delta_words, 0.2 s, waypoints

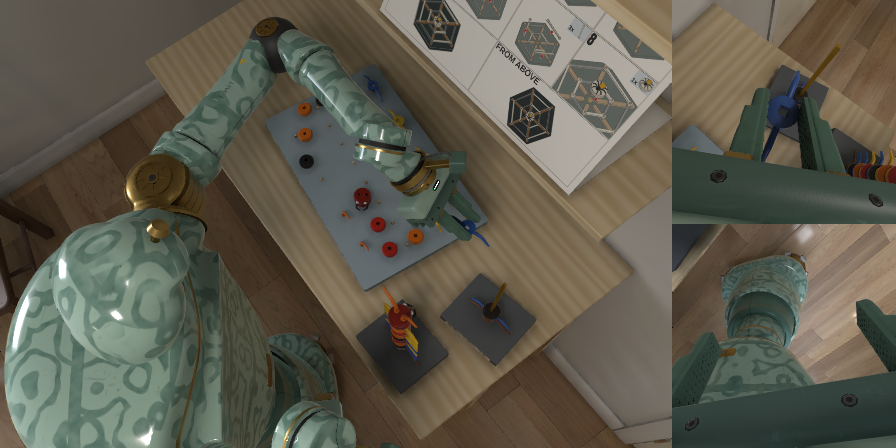R -102 894 29, 0 100 0, 10 0 -99, 110. L 111 909 371, 62 70 -36, -49 -1 -87, 25. Base. Camera 1187, -10 92 39, 99 11 0

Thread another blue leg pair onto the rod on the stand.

R right 0 tipaway 0 L right 40 up 5 near 48 cw 1 close 10 B500500500
